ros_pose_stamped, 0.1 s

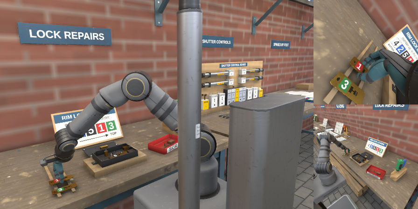R 455 352 910, 0 0 -100, 100 2 0, 24, tips 13 21 104, 20 57 105, 6 57 105. Base. Camera -392 490 1352, 79 -58 -20, -59 -81 -3
pose: {position: {x: 0.4547, y: 0.3519, z: 0.9099}, orientation: {x: -0.699, y: -0.715, z: 0.000, w: 0.001}}
gripper: {position: 0.0238}
thumb: {thumb_x: 0.0132, thumb_y: 0.0209, thumb_z: 0.1042}
index: {index_x: 0.0198, index_y: 0.0574, index_z: 0.1050}
middle: {middle_x: 0.0055, middle_y: 0.0571, middle_z: 0.1052}
base: {forward: 0.0000, left: 0.0000, turn_left: 0.000}

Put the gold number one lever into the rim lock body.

pose: {position: {x: 0.4554, y: 0.3226, z: 0.9464}, orientation: {x: -0.699, y: -0.715, z: 0.001, w: 0.002}}
gripper: {position: 0.0093}
thumb: {thumb_x: 0.0139, thumb_y: 0.0303, thumb_z: 0.1022}
index: {index_x: 0.0192, index_y: 0.0532, index_z: 0.1042}
middle: {middle_x: 0.0052, middle_y: 0.0522, middle_z: 0.1035}
base: {forward: 0.0000, left: -0.0001, turn_left: 0.000}
